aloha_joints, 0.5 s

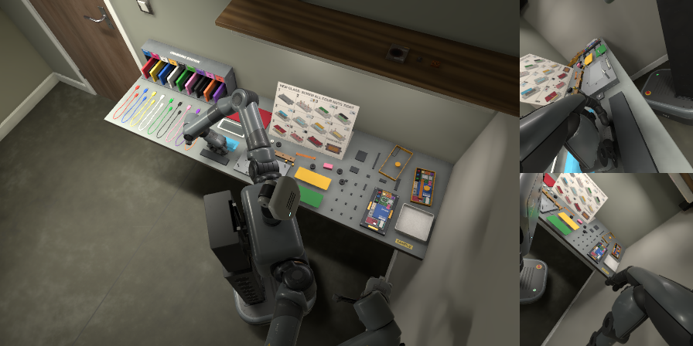R joints 95 142 -62 125 -44 91 144, 276 -317 1180, -4 -24 -97, 65 73 -21, 96, tips 17 -13 122, 29 106 123, 6 107 125, -18 107 121. L joints -21 112 -121 99 58 87 -16, -121 556 804, 0 0 -100, -89 46 0, 12, tips 17 -26 108, 26 -66 109, 6 -44 75, -13 -40 66. Torso joints 578. Base. Camera 14 -427 2304, 2 48 -88, 98 -20 -8
[-0.366, 1.947, -2.109, 1.728, 1.010, 1.522, -0.276, 0.13, 0.017, -0.026, 0.108, 0.026, -0.066, 0.109, 0.006, -0.044, 0.075, -0.013, -0.040, 0.066, 1.664, 2.470, -1.076, 2.175, -0.772, 1.595, 2.508, 1.00, 0.017, -0.013, 0.122, 0.029, 0.106, 0.123, 0.006, 0.107, 0.125, -0.018, 0.107, 0.121, 0.578, 0.000, 0.000, 0.000]

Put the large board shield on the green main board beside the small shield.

[-0.367, 1.948, -2.110, 1.727, 1.010, 1.523, -0.276, 0.10, 0.018, -0.027, 0.107, 0.025, -0.061, 0.108, 0.006, -0.044, 0.075, -0.013, -0.040, 0.066, 1.664, 2.470, -1.076, 2.175, -0.772, 1.595, 2.508, 1.00, 0.017, -0.013, 0.122, 0.029, 0.106, 0.124, 0.006, 0.107, 0.125, -0.018, 0.107, 0.121, 0.578, 0.000, 0.000, 0.000]
